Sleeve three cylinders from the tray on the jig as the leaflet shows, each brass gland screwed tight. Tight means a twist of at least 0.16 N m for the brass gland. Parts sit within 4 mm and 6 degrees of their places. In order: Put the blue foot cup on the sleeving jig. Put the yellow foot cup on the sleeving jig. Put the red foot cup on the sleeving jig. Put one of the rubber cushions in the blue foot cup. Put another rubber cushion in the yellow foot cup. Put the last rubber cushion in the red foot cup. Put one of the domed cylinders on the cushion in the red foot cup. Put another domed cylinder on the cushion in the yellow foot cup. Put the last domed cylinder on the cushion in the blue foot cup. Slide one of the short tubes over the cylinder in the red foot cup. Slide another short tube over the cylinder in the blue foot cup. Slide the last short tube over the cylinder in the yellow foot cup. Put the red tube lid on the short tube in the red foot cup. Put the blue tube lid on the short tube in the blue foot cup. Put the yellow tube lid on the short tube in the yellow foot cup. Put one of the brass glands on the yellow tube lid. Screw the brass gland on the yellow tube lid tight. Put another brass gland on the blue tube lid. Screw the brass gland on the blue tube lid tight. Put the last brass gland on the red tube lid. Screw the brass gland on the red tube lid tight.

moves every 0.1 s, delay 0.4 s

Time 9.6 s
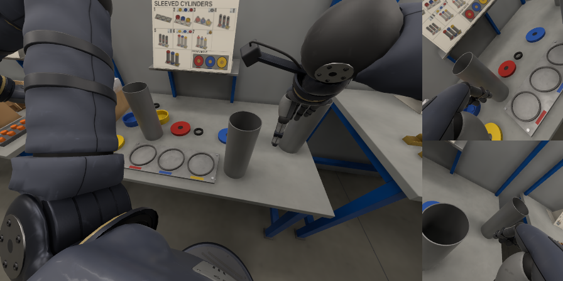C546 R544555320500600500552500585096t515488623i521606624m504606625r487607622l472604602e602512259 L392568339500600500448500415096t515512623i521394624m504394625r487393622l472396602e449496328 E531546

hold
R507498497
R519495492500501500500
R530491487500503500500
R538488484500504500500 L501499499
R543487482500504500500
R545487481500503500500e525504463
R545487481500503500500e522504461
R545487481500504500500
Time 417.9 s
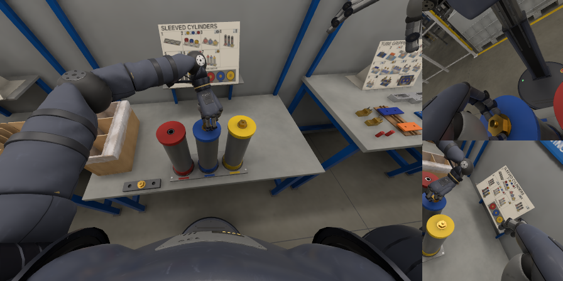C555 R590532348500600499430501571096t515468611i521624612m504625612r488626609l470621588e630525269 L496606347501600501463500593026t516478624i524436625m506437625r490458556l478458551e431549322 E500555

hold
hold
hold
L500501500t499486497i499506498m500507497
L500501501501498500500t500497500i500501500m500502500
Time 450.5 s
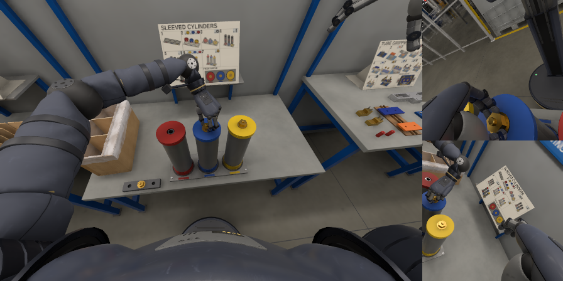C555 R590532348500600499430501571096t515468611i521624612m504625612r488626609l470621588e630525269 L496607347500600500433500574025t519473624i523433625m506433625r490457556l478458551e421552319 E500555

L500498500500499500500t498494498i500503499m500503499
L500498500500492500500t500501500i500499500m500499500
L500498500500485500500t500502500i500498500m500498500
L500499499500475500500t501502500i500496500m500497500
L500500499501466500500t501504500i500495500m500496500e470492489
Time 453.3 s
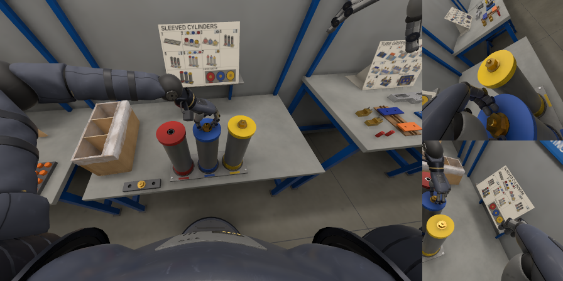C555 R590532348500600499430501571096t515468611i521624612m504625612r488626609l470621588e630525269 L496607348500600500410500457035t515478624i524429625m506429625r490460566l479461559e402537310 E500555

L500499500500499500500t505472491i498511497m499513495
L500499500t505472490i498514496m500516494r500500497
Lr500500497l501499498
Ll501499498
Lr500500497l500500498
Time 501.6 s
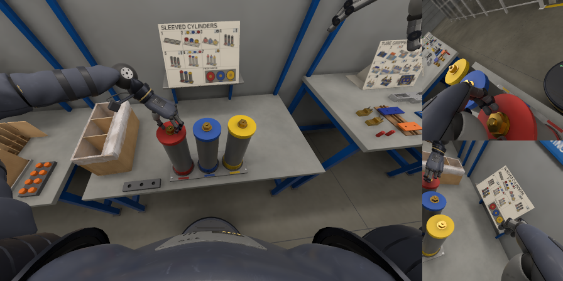C555 R590531348500600499430501571096t515468611i521624612m504625612r488626609l470621588e630525270 L459606343499600500400499505042t515482624i524425626m507425625r490459565l478461559e382537294 E500555

L500500499500472500500e502480495
L501500499500473500500e500493497
L500500499500474500500e495507497
L500499500500475500500e495518500
L499499501501476500500
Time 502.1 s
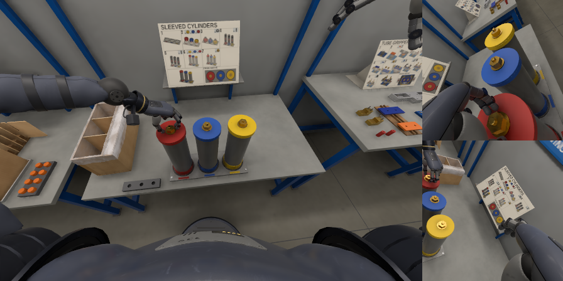C555 R590531348500600499430501571096t515468611i521624612m504625612r488626609l470621588e629524270 L458606344500600500415500447042t515482624i524425626m507425625r490460566l478461559e379529288 E500555

L499500502501482500500
hold
L501500500500498500500
hold
hold
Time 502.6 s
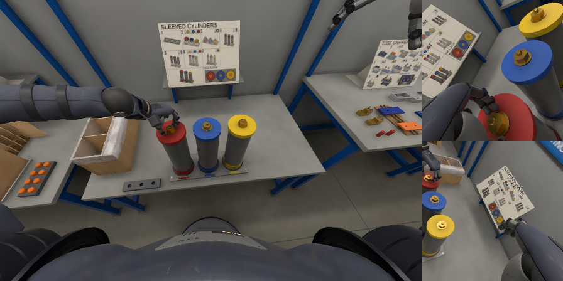C555 R590531348500600499430501571096t515468611i521624612m504625612r488626609l470621588e630525270 L459606343500600500450500413042t515482624i524425626m507425625r490460566l478461559e378532287 E500555

L500500499500492500500t500495500i500506500m500505500
L501500499500484500500
L502500500500481500500t500495500i500506500m500505500
L502500501500484500500t500496500i500503500m500504500
L500500500500499500500t500501500m499500500
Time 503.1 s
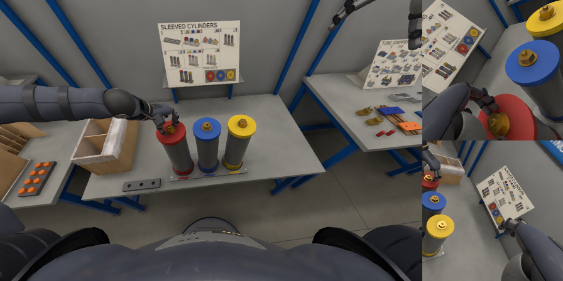C555 R590531348500600499430500571096t515468611i521624612m504625612r488626609l470621588e629525270 L459606344500600500453500412042t515482624i524425626m507425625r490460566l478461559e378532287 E500555

L499500500500516500500t500493499i499504499m499503499r500500499e495497492
L499500499500526500500t501484496i499508498m500507498r500500497l501500497e494491489
L499500499500531500500t501479494i499510497m500510497
L500500500500532500500i499510497r500500497
L500500500500530500500t500481495i499512497m500511497r500500497l501499498
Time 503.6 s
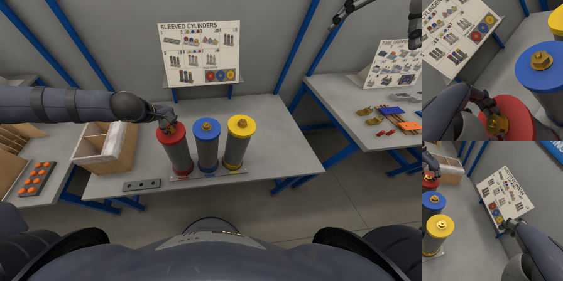C555 R590531348500600499430500571096t515468611i521624612m504625612r488626609l470621588e629525269 L459606343500600500464500407030t515477624i524433626m506431625r490460566l478461559e379533289 E500555

L500499500500529500500l501499498e497510499
L500500501500529500500t500482495i498510497r500500497l500500498e495523501
L500500500500531500500t500485496i498507498m499507497r500500497l500500498e496533504
L500500499500535500500t499489497i499505499m499505498l500500498e501535508
L499500500500539499500t499492498i500504499m500504498r500499498l500499498
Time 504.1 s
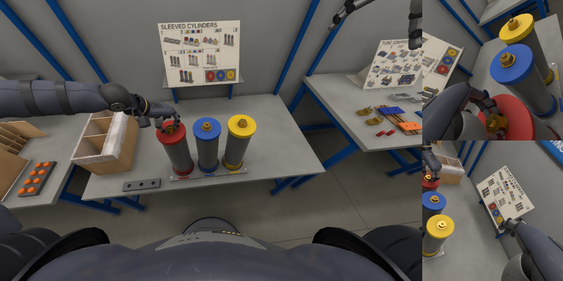C555 R590531348500600499430500571096t515468611i521624612m504625612r488626609l470621588e629524270 L459606343499600500419500441026t516475624i524435625m506432625r490460561l479460555e377531287 E500555

L500500500500544500500t499493498i500503499m500503499
L501500500500547500500t499492498i499504499l500499499
L501500500500540500500t499490498i499505499m500505499r499499499l500499499
L500500500500530500500t500485497i499507498m500507498
L500499499500517501500t500483496i499508498m500508497r499499499
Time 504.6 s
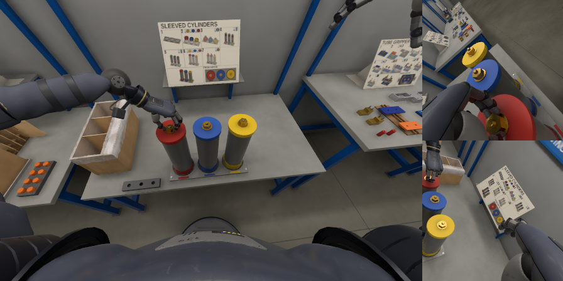C555 R590530348500600499430500571096t515468611i521624612m504625612r488626609l470621588e629524270 L459605343500600500400500498027t516475624i524434625m506432625r491460558l479459552e378544290 E500555

Lr500498499
Lt499486497m500507498
Lt499488497i499506498m500506498
Lt499491498i500504499m500504499
Lt500496499i500502499m500502499
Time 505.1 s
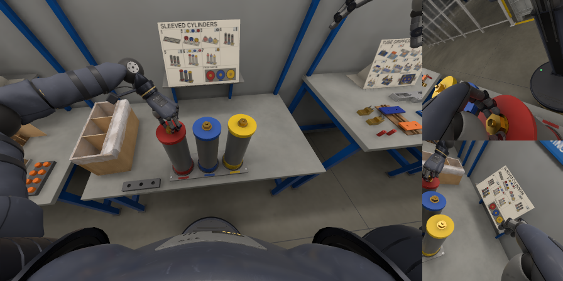C555 R590530348500600499430501571096t515468611i521624612m504625612r488626609l470621588e629524270 L459605343500600500414500551026t516475624i524434625m506432625r490458556l478458551e388548301 E500555

L500500501500499500500t500501500i500499500m500499500r500501500
L500500501500492500500t500502500i500498500m500498500
L500500500500485500500t500503500i500497500m500497500
L500500500500489500500t500503500i500496500m500496500e493496493
Lt500505500i500493500m500495500r500502502l501502502
L500500500t499504500m500496500r500501506l500502505
L500500500500500500500t499502500i500496500r500501506l500501504
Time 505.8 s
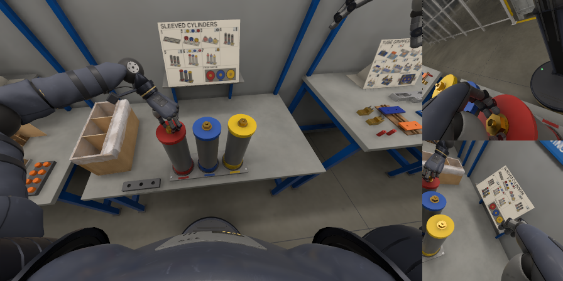C555 R590530348500600499430500571096t515468611i521624612m504625612r488626609l470621588e629524270 L459605343500600500410500543031t516478624i524433625m506431625r490458556l478458551e386548299 E500555

Ll500501503
Lr500500502l500500502
L500500499500499500500t500495500i500503500m500503500r500500504l501501504
L500500499500494500500t500487500i500512500m500512500
L499500499500487500500
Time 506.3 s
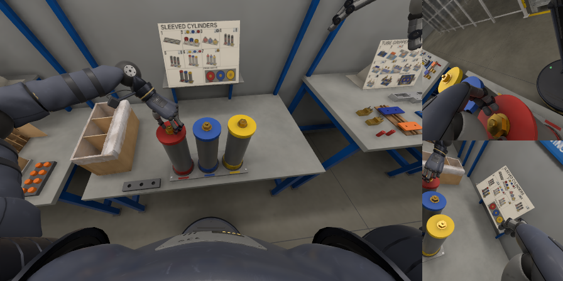C555 R590531348500600499430501571096t515468611i521624612m504625612r488626609l470621588e629525270 L459606343500600500407500537042t515482624i524426625m506425625r490459561l478460555e385548298 E500555

L499500499500484500500t500498500i499500500m500500499
L500500499500485500500t502490497i499499499m500500498r500500498l500499498
L500500499500490500500t504478493i498505498m500506496r500500497l500500497
Lt504473490i499511496m500512495l501500497
Lt504476492r500500497l501500497
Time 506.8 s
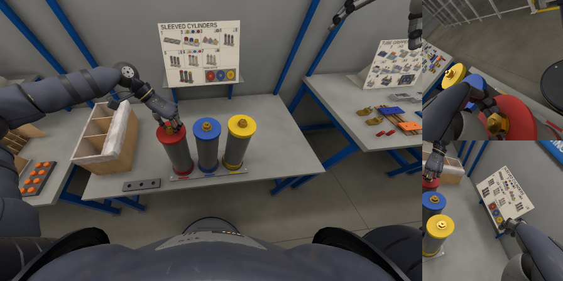C555 R590531348500600499430500571096t515468611i521624612m504625612r488626609l470621588e629525270 L459606343500600500404500528028t514476625i524433626m506432626r490460566l479461559e383548296 E500555

Lt504474491i498515496m499516495r500500497
Lm499515495l500500498
Lr500500497l500500498
L501499499t504473490m500513495l500499498
hold
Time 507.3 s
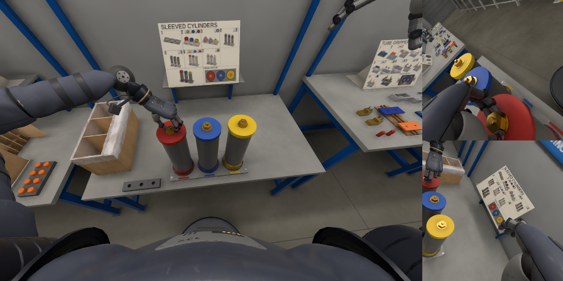C555 R590531348500600499430501571096t515468611i521624612m504625612r488626609l470621588e630524269 L459606343500600500401500513026t515473624i524432625m506431624r490460563l479461556e381548293 E500555

L501499499500506500500t504472490r500499498l500499498
L500499499500513500500
L500499499500521500500e511501513
L500499499500528500500r499499498l500499499
L500500499500535500500
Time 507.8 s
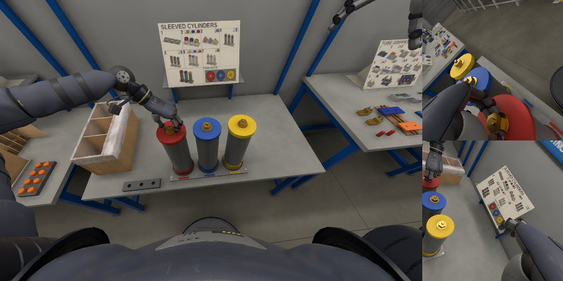C555 R590531348500600499430501571096t515468611i521624612m504625612r488626609l470621588e630525269 L459606343500600500401500513026t515473624i523433625m506432624r490460559l479460553e381548294 E500555

L500500499500541500500e528500525
L500499499500539500500
L500499499500533501500t500472490m500512496r500499500
L499499499500526501500
L499499499500519500500t495472490m500510497
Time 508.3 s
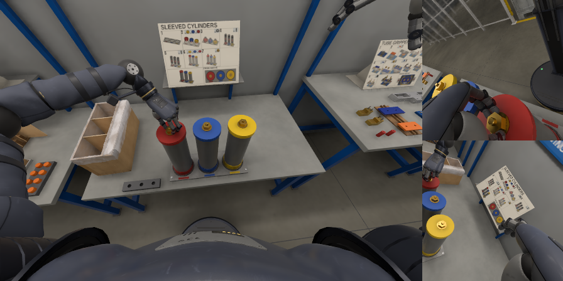C555 R590531348500600499430501571096t515468611i521624612m504625612r488626609l470621588e630525269 L459606343500600500417500555026t516474624i523432625m506432624r490458556l478459551e389549301 E500555

L499499499500510500500
hold
Lt492473490m501510496
hold
Lt496478493i500512497m501508497
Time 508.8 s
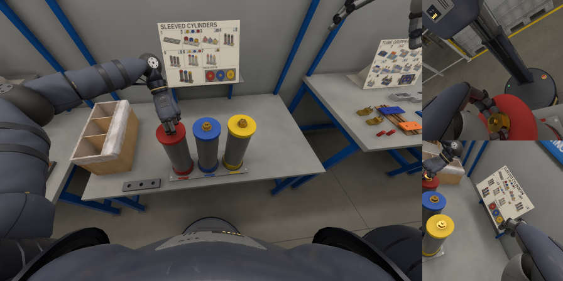C555 R590531348500600499430500571096t515468611i521624612m504625612r488626609l470621588e629524270 L459606343501600500461500592025t521473624i523432625m505435625r490457556l478459551e400549310 E500555

Lt497491498i500504499m500503499
Lt500501500i500499500m500499500
Lt500502500i499498500m500498500
Lt500503500i499497500m500497500
Lt500503500i499496500m500496500
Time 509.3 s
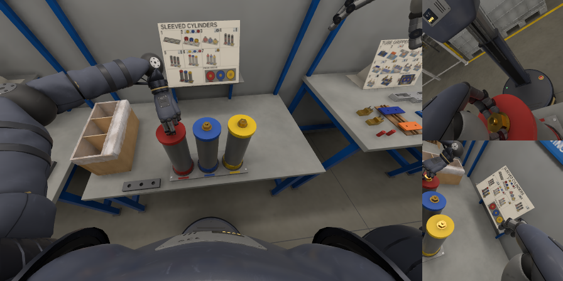C555 R590531348500600499430501571096t515468611i521624612m504625612r488626609l470621588e629524269 L459606343500600500461500592025t521474624i524432625m505434625r490457556l478459551e400549310 E500555

Lt498509500i500492500m500491500r500501504l501502502
Lt496508500i501494500m501492500l500502505
Lt495505500r500503504l500501504
Lr500501505l500501503
Lt498499500m501500500r500501505l500500502
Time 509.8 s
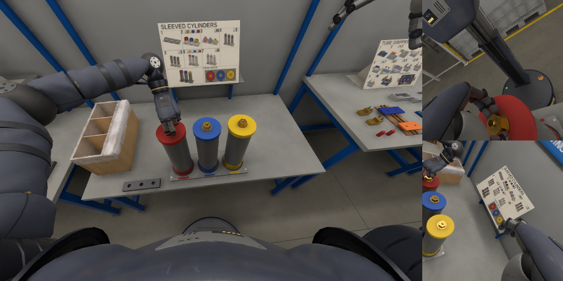C555 R590531348500600499430500571096t515468611i521624612m504625612r488626609l470621588e629524270 L458605343500600500462500592034t521478624i522428625m505430625r490457556l478459551e401549310 E500555

Lr500499503
Lr500500502l501500502
Ll501500502
Lr500500501
Lr500500501l500500502
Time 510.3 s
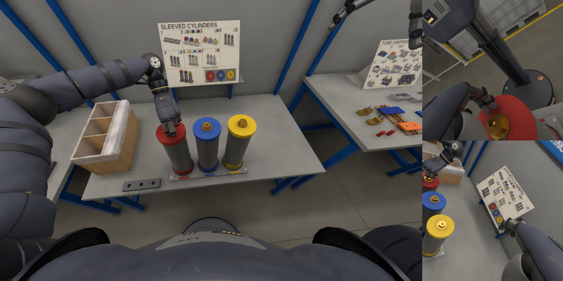C555 R590531348500600499430500571096t515468611i521624612m504625612r488626609l470621588e629524270 L458605343500600500462500592046t516484624i524423625m506423625r490460564l478461556e401549310 E500555

hold
L500500500500499500500t500496500i500503500m500503500
L500500500500491500500t500488500i500511500m500511500e495496498
L501500499500481500500t500488500i500512500m500512500
L500500499500477500500t500489500i500511500m500511500
L500500499500477500500t500495498i500500499m500499499r500500499l501500499
L500500499500485500500t503483495i499503498m500503497r500500497l501500497
Lt506472490i498508497m499509495
L501500500500499499500i498510497m499511496r500500497l501500497
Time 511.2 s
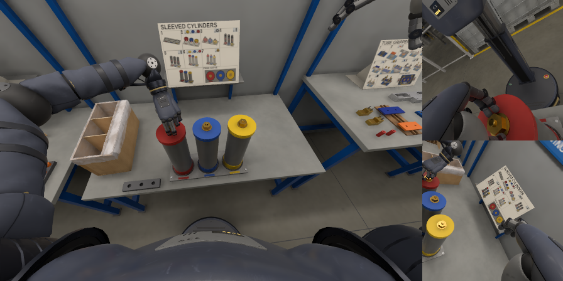C555 R590531348500600499430500571096t515468611i521624612m504625612r488626609l470621588e629524269 L459606343500600500449499586030t515476625i524431625m506431625r490460566l478461560e398548309 E500555

L501499499t506472490i498514496m499514495r500500497l501500497
Lr500500497
Lt507472490r500500497l500500498
Lr500500497l500500498
L501499499500501500500
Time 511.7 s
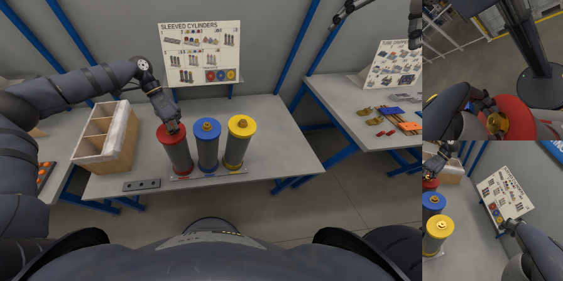C555 R590531348500600499430501571096t515468611i521624612m504625612r488626609l470621588e629524269 L459606343500600500431500572026t513473624i524432625m506432624r490460563l479461556e393549305 E500555

L501499499500506500500
L500499499500513500500t507472490r500499498l500499499
L500499499500521500500e516497512
L500499499500527500500
L500499499500525500500t502471490m500511496r499499499l500499499
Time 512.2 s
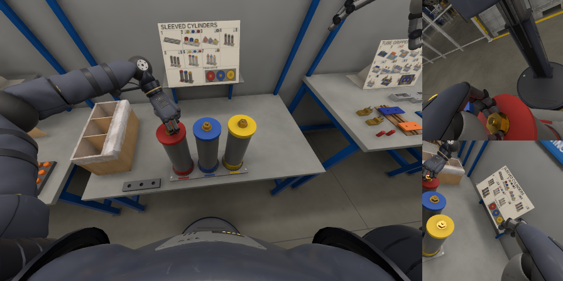C555 R590531348500600499430501571096t515468611i521624612m504625612r488626609l470621588e629524269 L459606343500600500432500573026t513474624i524433625m506433624r490460559l479461553e394549306 E500555

L499499499500519500500
L498499499500511500500t495471490i499515496m501508497r499499499l500499499
hold
Lt492472490r500498499
L499500498t491473490
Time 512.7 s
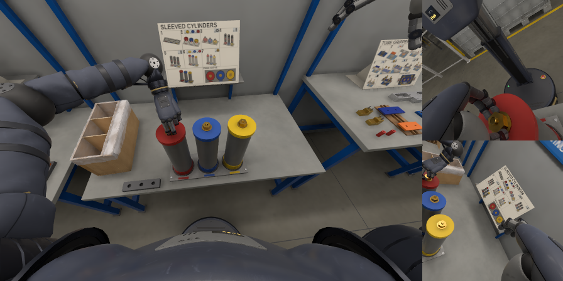C555 R590531348500600499430501571096t515468611i521624612m504625612r488626609l470621588e629524269 L459606343500600500465500594025t523474624i523432625m505436624r490459557l478459552e401549311 E500555

hold
Lt490473489
Lt495478493i499513497m500507497
Lt497491498i500505499m500503499
Lt501500500i500499500m500499500
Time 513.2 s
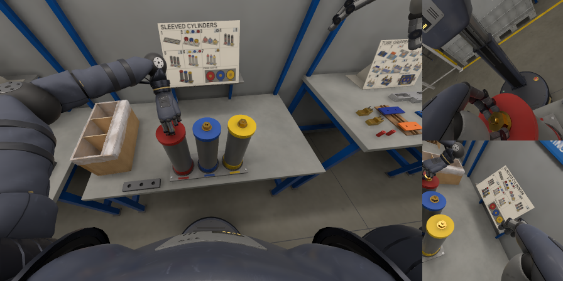C555 R590531348500600499430501571096t515468611i521624612m504625612r488626609l470621588e629525269 L459606343501600500470500595025t523473624i523431625m505435624r490457556l478459551e402549311 E500555

Lt501502500i500498500m500498500
Lt501502500i499496500m500497500
L499500500500501501500t500503500i500495500m500496500
Lt497509500i500492500m501491500r500501502l501502502
L500499500t494509500i500495500m501492501r500502506l501502505
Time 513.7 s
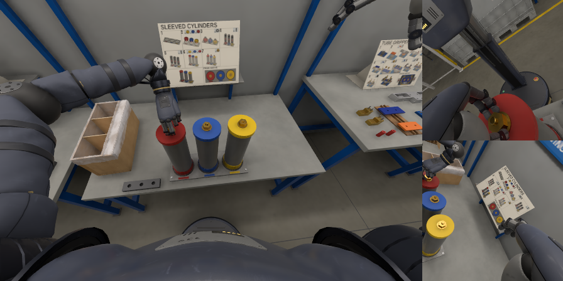C555 R590531348500600499430501571096t515468611i521624612m504625612r488626609l470621588e629525269 L459606343501600500470500595027t522475624i524431625m505434624r490457556l478459551e402549311 E500555

Lt494505500r500502504l500501504
Lr500503504l500501503
L500500500t498499500m500499500r500502503l500500502
Lt498499500r500501503
Lr500500502l501500502
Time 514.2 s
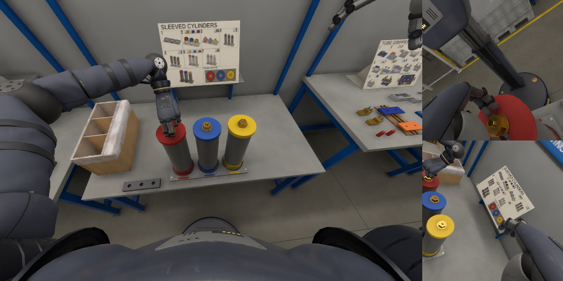C555 R590531348500600499430500571096t515468611i521624612m504625612r488626609l470621588e629525270 L458606343500600500471500596046t519484624i524423625m506424625r490459560l479461554e403549312 E500555

Lr500500502
Lr500500502l500500502
Ll500500502
Lr500499501
Lr500499501
hold
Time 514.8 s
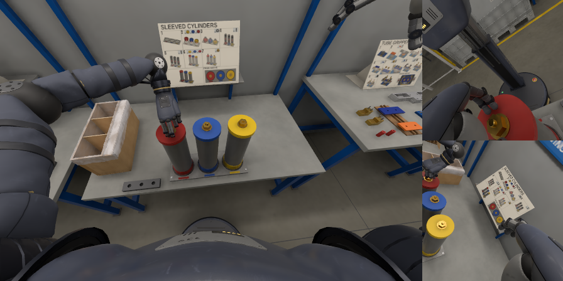C555 R590531348500600499430500571096t515468611i521624612m504625612r488626609l470621588e629525270 L459606343500600500471500596046t515484624i523423625m506423625r490461565l479461558e403549312 E500555

L500499500
L500490500
L500480500e499489499
L497472500499496499500e496484497
L494468500499491500500
L490471500500486500500
L486476501500483500500
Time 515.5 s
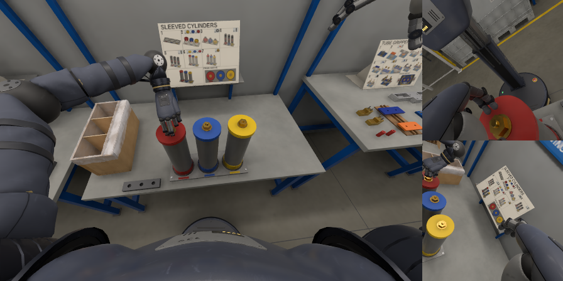C555 R590531348500600499430501571096t515468611i521624612m504625612r488626609l470621588e629525269 L459603343500600500471500596046t515484624i523423625m506423625r490460566l479461560e403548312 E500555

L484479501500482500500
L484479501500481500500
L484479501500481500500
L484479502500481500500e483490485
L484480501500481500500e483490484
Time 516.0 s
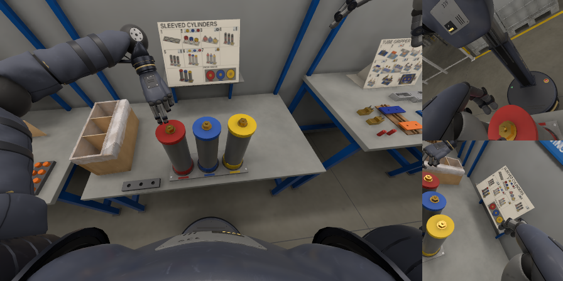C555 R590530348500600499430500571096t515468611i521624612m504625612r488626609l470621588e629524270 L453586343500600500450500587046t515484624i523423625m506423625r490460566l479461560e397540308 E500555

L484480501500481500500e484491483
L483480501500481500500
L483480501500481500500
L484480501500481499500
L484479501500482500500
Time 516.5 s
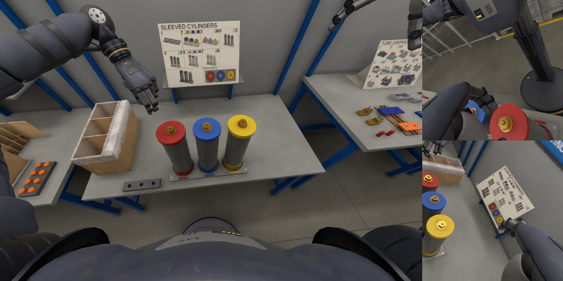C555 R590531348500600499430501571096t515468611i521624612m504625612r488626609l470621588e629525270 L444575344500600500420500560046t515484624i523423625m506423625r490460566l479461560e385536297 E500555

L484479502500482500500
L485479502500481500500
L484480501500481500500
L484480501500481500500e491493484
L484479501500481500500e492492484
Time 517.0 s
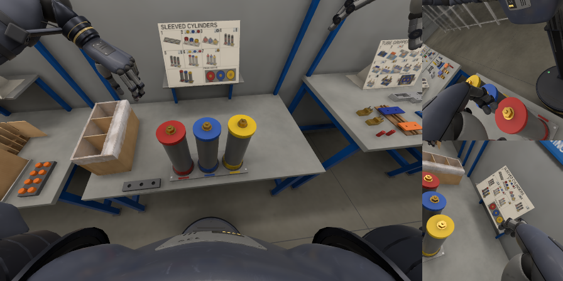C555 R590531348500600499430500571096t515468611i521624612m504625612r488626609l470621588e629525270 L435563345501600500404501527046t515484624i523423625m506423625r490460566l479461560e378533288 E500555

L484479501500481500500
L484480501500482500500
L484480501500482500500
L484479502500481501500
L484479502500481501500
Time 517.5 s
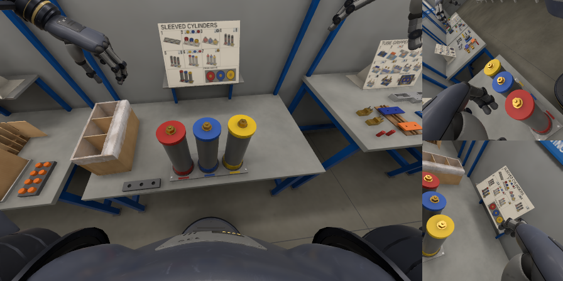C555 R590531348500600499430500571096t515468611i521624612m504625612r488626609l470621588e629524270 L427553346501600500400501494046t515484624i523423625m506423625r490460566l479461560e374531281 E500555

L484480501500481500500
L484480501500481500500
L485480501500482500500e498492490
L486482501500483500500
L489488501500485501500
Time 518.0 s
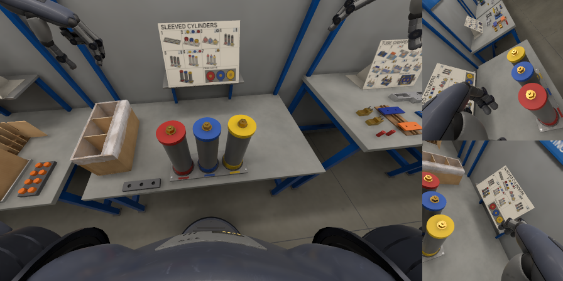C555 R590531348500600499430500571096t515468611i521624612m504625612r488626609l470621588e629525270 L417541347501600499411500455046t515484624i523423625m506423625r490460566l479461560e370528273 E500555

L492495501500488501500
L496498500
L499499500500498500500
L500500500
hold
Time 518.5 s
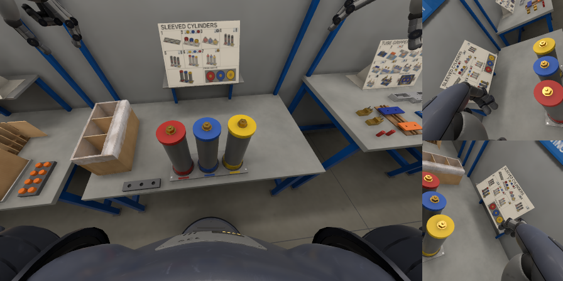C555 R590531348500600499430500571096t515468611i521624612m504625612r488626609l470621588e629525270 L410533347500600500428500430046t515484624i523423625m506423625r490460566l479461560e370526269 E500555

hold
hold
hold
hold
hold
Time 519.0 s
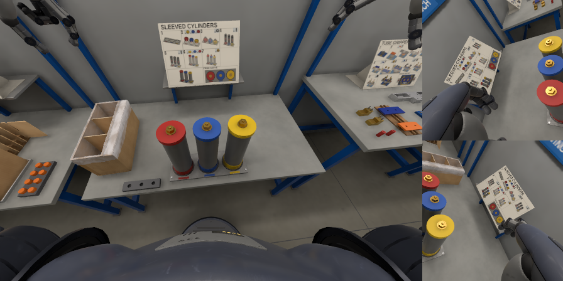C555 R590531348500600499430501571096t515468611i521624612m504625612r488626609l470621588e629525270 L410533347500600500430500429046t515484624i523423625m506423625r490460566l479461560e369526269 E500555

hold
hold
hold
hold
hold
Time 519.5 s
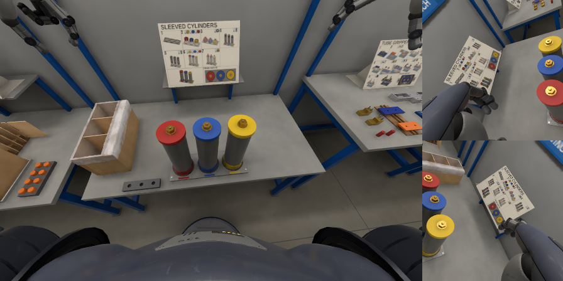C555 R590531348500600499430500571096t515468611i521624612m504625612r488626609l470621588e629525270 L410533347500600500430500429046t515484624i523423625m506423625r490460566l479461560e369526269 E500555

done
